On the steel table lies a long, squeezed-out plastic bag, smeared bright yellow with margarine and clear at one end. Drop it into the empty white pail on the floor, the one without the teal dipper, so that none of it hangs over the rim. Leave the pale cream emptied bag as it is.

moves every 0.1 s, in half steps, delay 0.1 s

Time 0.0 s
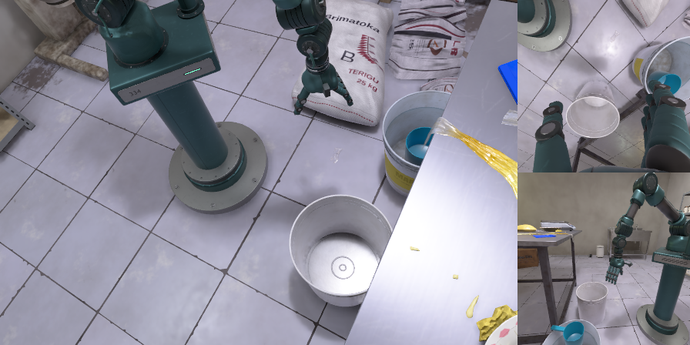C559 R499730430500600500596500527126t500424645i535574647m512574647r488574647l465574647

hold
Ri500503499l500503499
Ri500511495l500511495
Ri500517491l500517491
Ri500519489l500519489
Ri500517489l500517489
Ri500512491l500512491
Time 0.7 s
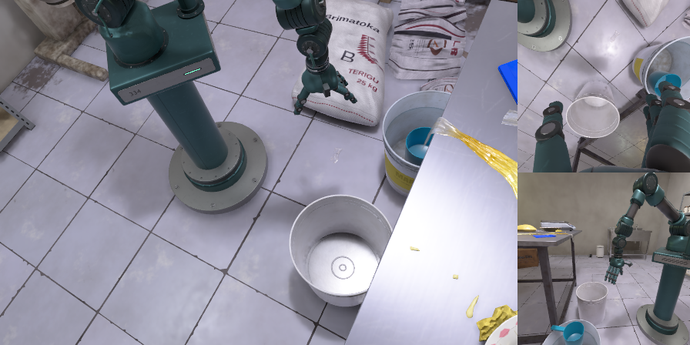C559 R499730430500600500596500527126t500424645i535588640m512574647r488574647l465588640

Ri500509493l500509493
hold
hold
R502496496498498499500t500504500m500496500r500496500
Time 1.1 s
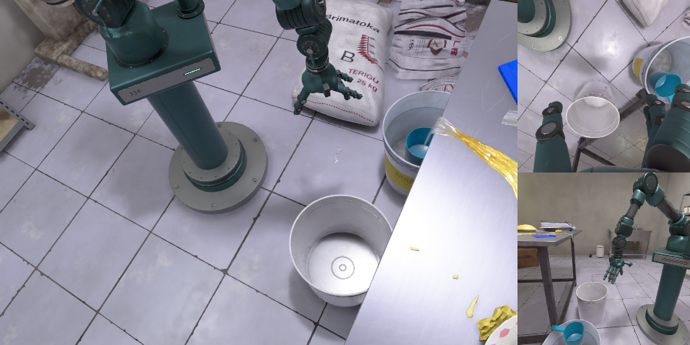C559 R499730430500600500596500527126t500424644i535602630m512574647r488574647l465602630

R503488490497496496500t500507500m500493500r500493500
R506476481495494493500t500510500m500490500r500490500
R510464469492490489500t500511500m500490500r500490500
R515450456488486484500t500510499m500490499r500490499
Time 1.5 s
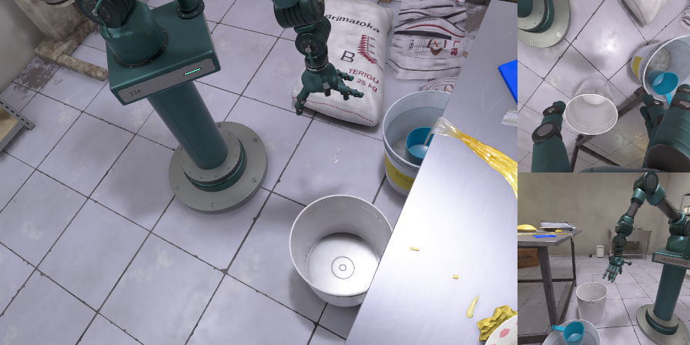C559 R499727428503600498596498529118t500430645i535603629m512567647r488567647l465603629

R515440442485482481500t500508499m500489499r500489499
R515434435483478477500t500506500m500489500r500489500
R514438432483478477500t500506499m500489500r500489500
R512440432483480477500t500507499m500494500r500494500
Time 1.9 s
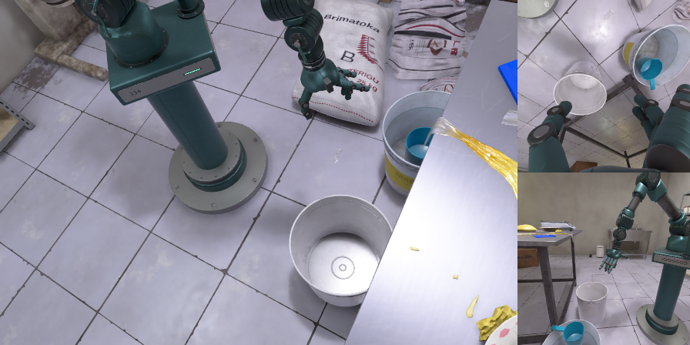C559 R503715417518598489590489542096t500439645i535603629m512553646r488553646l465603629

R511442431483480477500t500508499m500495500r500495500
R512446432483478477500t500509500m500495500r500495500
R512448432484478475500t500510500
R511448431482478474500t500501500m500497500r500497500
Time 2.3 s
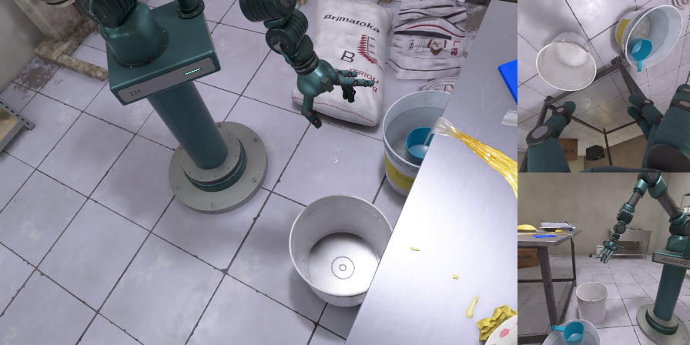C559 R506702402536591482579480558082t500446644i535603629m512546647r488546647l465603629

R511450433481478476500t500509500i500497502m500491499r500491499l500497502
R513454434483478477500t500501500i500499500m500499500r500499500l500499500
R515454435484480475500t500504500i500501499l500501499
R515456435484480475500t500503500
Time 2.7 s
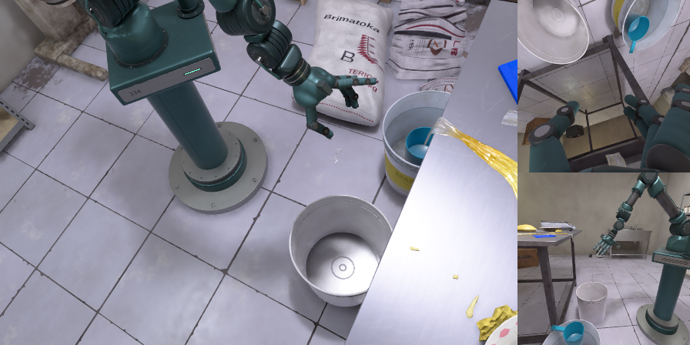C559 R509691387555581478564476573070t500452645i535600631m512539646r488539646l465600631

R516460438483478477500
R518464442483478477500m500501500r500501500
R520464443482478474500
R523466446484478475500
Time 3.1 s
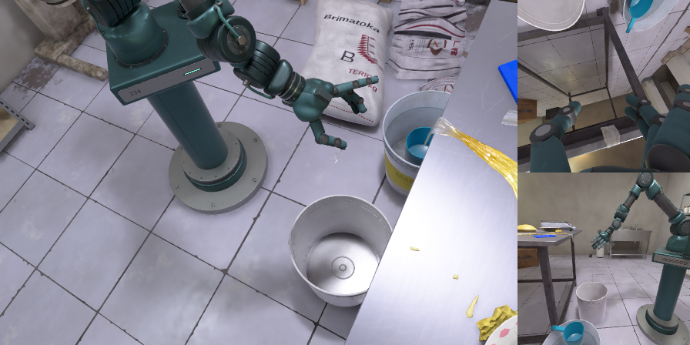C559 R513682374571567479548476585070t500454645i535603629m512542647r488542647l465603629

R526468448484478475500
R530472453484478475500
R535474457482478474500
R538478464483478477500
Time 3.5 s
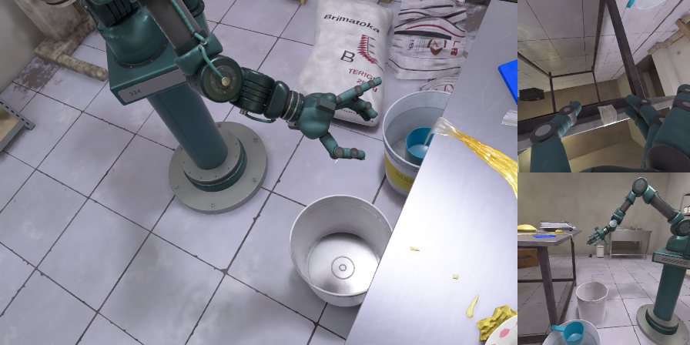C559 R519675363585551484529480594070t500454645i535603629m512542646r488542646l465603629

R540484472485480478500
R538488480488484480500
R534492487491486484500
R526494494492490489500
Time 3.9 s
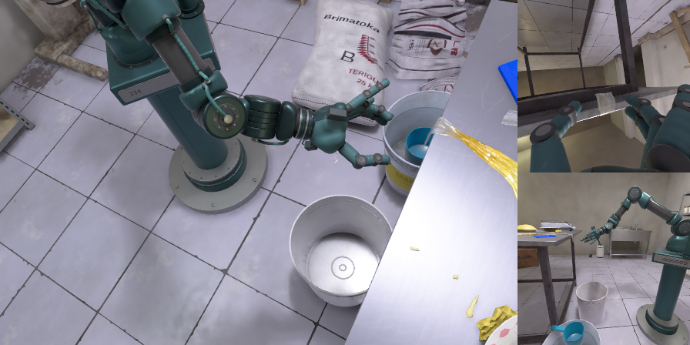C559 R527671357593536492513488598070t500454645i535603629m512542646r488542646l465603629

R517498498495494493500
R510500499
R505500498499498497500
hold
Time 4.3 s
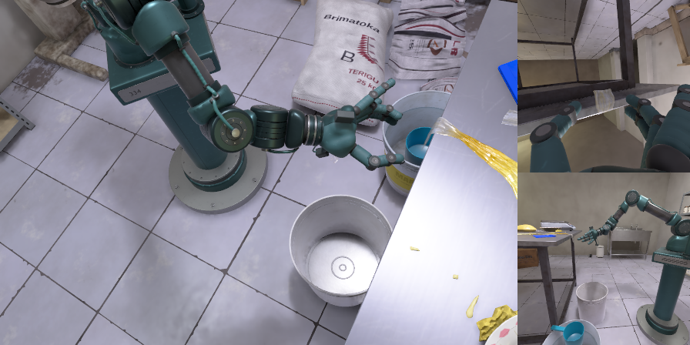C559 R532670356595530496507491599070t500454645i535603629m512542646r488542646l465603629

hold
Rm500499500r500499500
R506502501t500504500m500496500r500496500
R515502501t500505500m500495500r500495500
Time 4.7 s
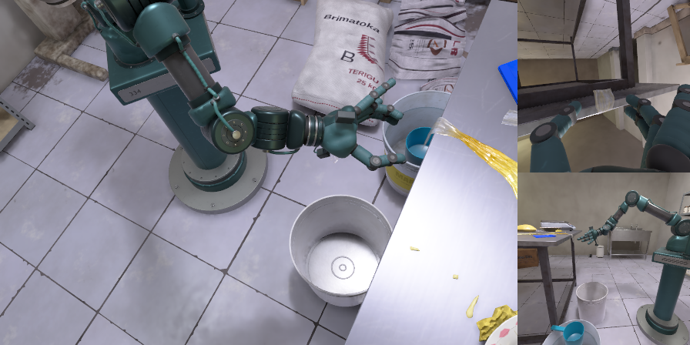C559 R532670356596529497506491599070t500454645i535603629m512542646r488542646l465603629

R529502502m500495500r500495500
R538500502500502500500t500505500m500495500r500495500
R539500503t500505500m500495500r500495500
R534500500t500505500m500495500r500495500
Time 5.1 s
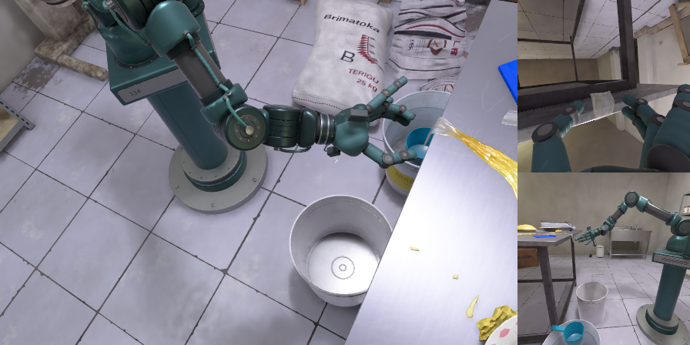C559 R538670356596529496507491599060t500459645i535603629m512537647r488537647l465603629

R528500499t500505500m500495500r500495500
R523500499t500505500m500495500r500495500
R514500499t500505500m500495500r500495500
R507502499t500505500m500495500r500495500
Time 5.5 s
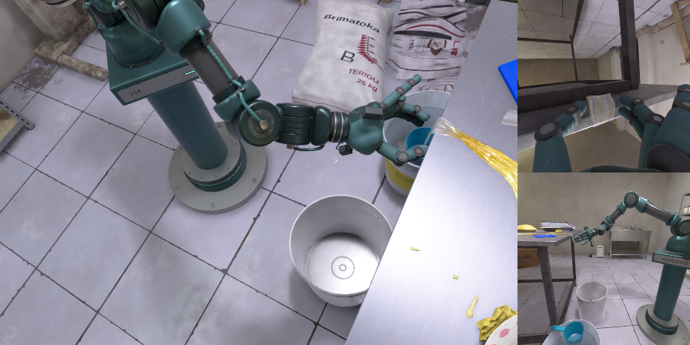C559 R544670356596529496507491599050t500463645i535603629m512531647r488531647l465603629

R504500500t500505500m500495500r500495500
Rt500505500m500495500r500495500
Rt500506500m500495500r500495500
Rt500506500m500495500r500495500
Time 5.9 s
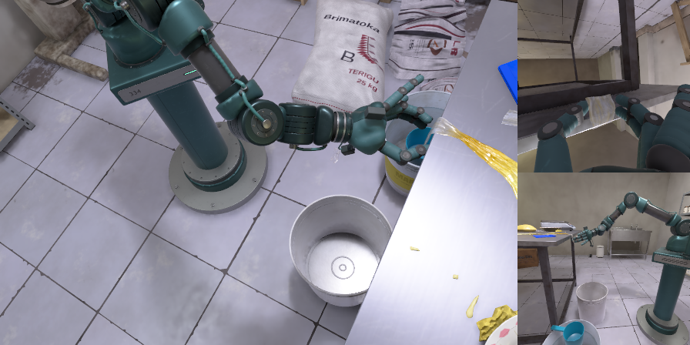C559 R545670356596529496507491599040t500468645i535603629m512525647r488526647l465603629

Rt500506500m500495500r500495500
Rt500506500m500495500r500495500
Rt500506500m500495500r500495500
Rt500506500m500495500r500495500
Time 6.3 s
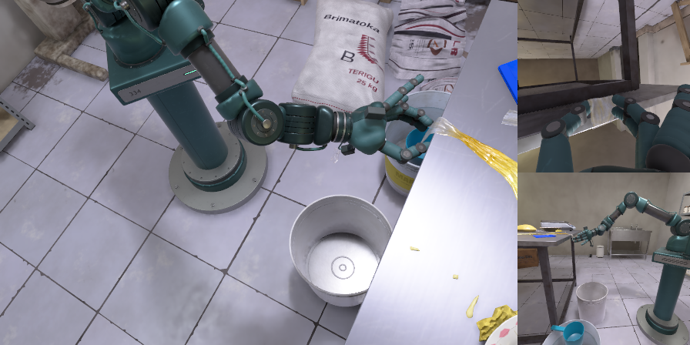C559 R545670356596529496507491599028t500474645i535603629m512520647r488520647l465603629

Rt500506500m500495500r500495500
Rt500506500m500495500r500495500
Rt500506500m500495500r500495500
Rt500506500m500495500r500495500
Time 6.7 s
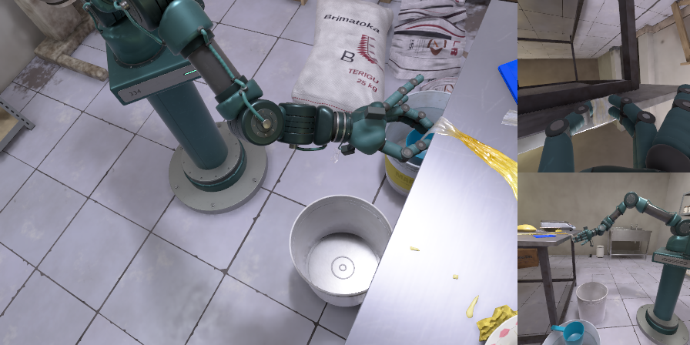C559 R545670356596529496507491599017t500479645i535603629m512514647r488514647l465603629

Rt500506500m500495500r500495500
Rt500506500m500495500r500495500
Rt500506500m500495500r500495500
Rt500506500m500495500r500495500
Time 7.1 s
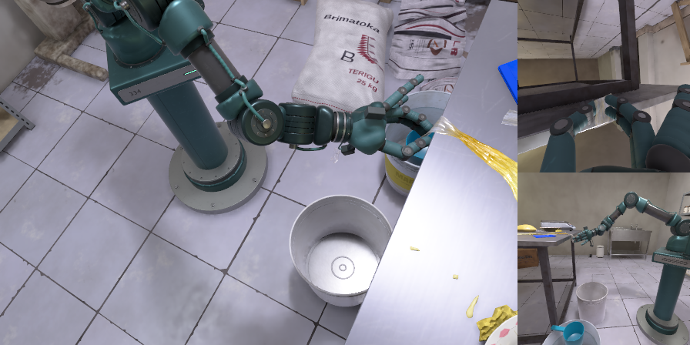C559 R545670356596529496507491599006t500485645i535603629m512509647r488509647l465603629

Rt500506500m500495500r500495500
Rt500506500m500495500r500495500
Rt500506500m500495500r500494500
Rt500506500
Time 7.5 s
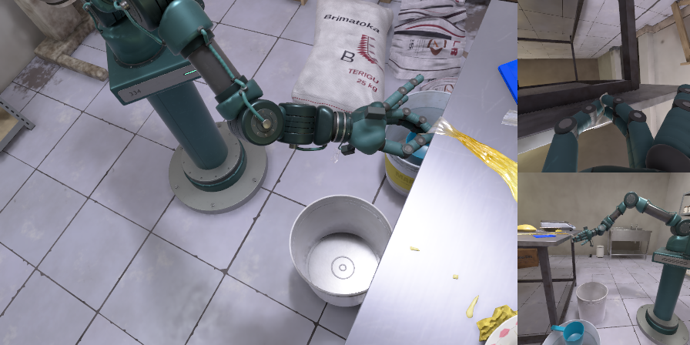C559 R545670356596529496507491599000t500490645i535603629m512504647r488504647l465603629

Rt500507499m500496499r500496499
Rt500508497i500499501m500494497r500493497l500499501
Rt500516492i500495504m500486493r500486493l500495504
Rt500524486i500494505m500480489r500480489l500494505
Rt500524486i500494505m500480489r500479489l500494505
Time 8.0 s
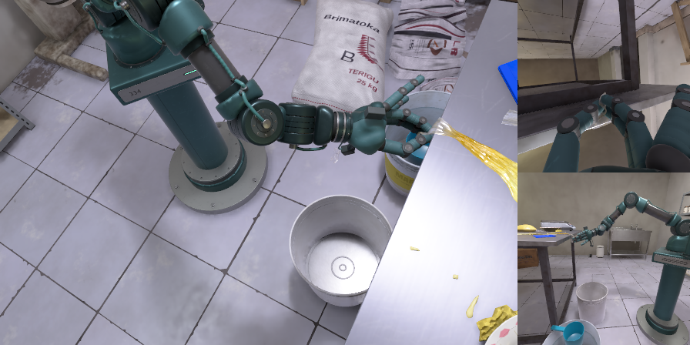C559 R545670356596529496507491599000t500492646i535601631m512503648r488504648l465601631

R494498503t500522488i500494505m500482491r500481490l500494505
R485496507t500521489i500494505r500482491l500494505
R475486512t500520489i500493505m500484492r500483491l500493505
R468474517501502503500t500519490i500493505l500493505
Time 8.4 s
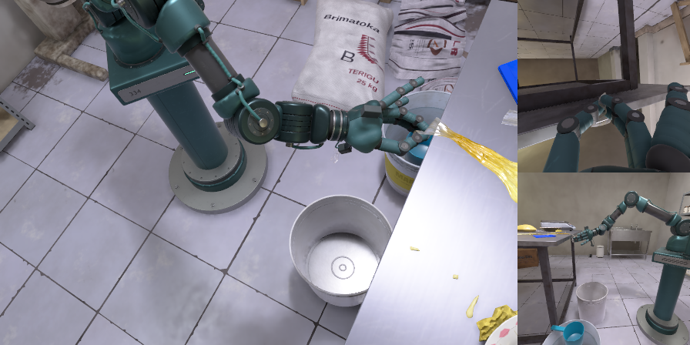C559 R543669357596529496507492599000t500492646i535594636m512503647r488503648l465594636

R461454517501504510500i500494504r500484492l500494504
R459436516504506518500t500518490i500495503m500485492l500495503
R458418514507510524500m500485493
R460410515509514530500t500518491i500497501l500497501
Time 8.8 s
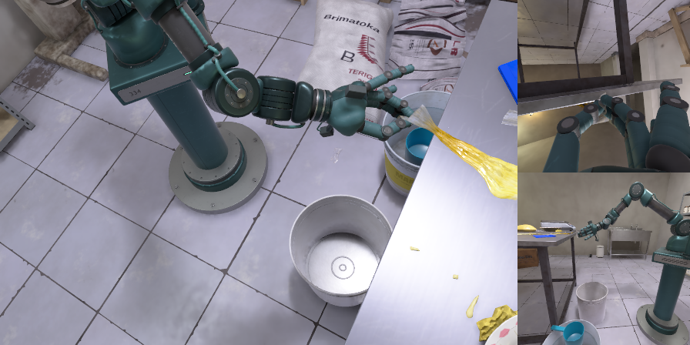C559 R534658360592538493512490599000t500492646i535587641m512503647r488503648l465587641

R458410514509514534500i500497502l500497501
R455410512510514535500i500496502l500496502
R446414511510514535500i500496502r500485492l500495502
R440416515508514532500i500498501l500495502
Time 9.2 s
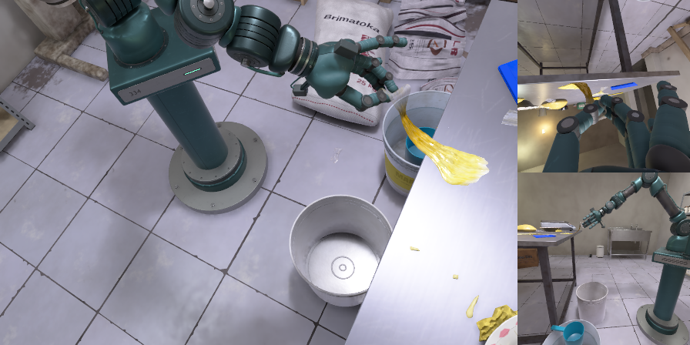C559 R524640363580559487524488596000t500492645i535583643m512503647r488503648l465583643

R433428518506512526500i500498501
R429442521505508521500t500517491m500486493l500498501
R436462517504504514500
R446478516503502506500
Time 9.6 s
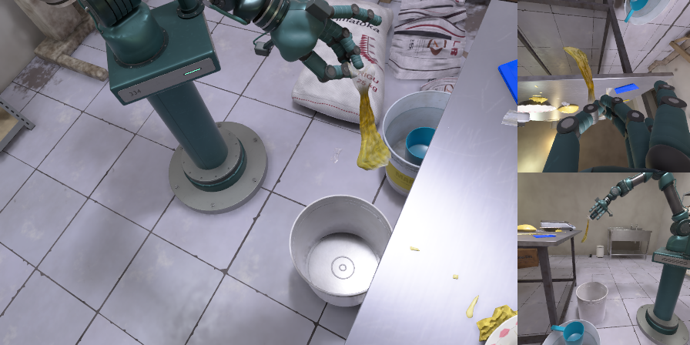C559 R510626367567572484534489594000t500492645i535581644m512503647r488503648l465578645

R464490512503502504500
R478494506
R489498503
hold
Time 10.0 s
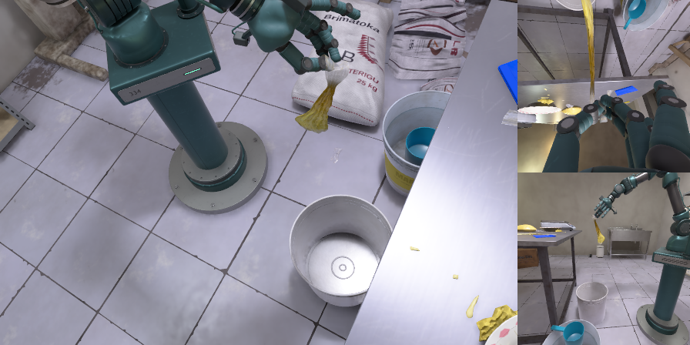C559 R502623369565574485535488593000t500492645i535580644m512502647r488503648l465578645

hold
hold
hold
R500508496
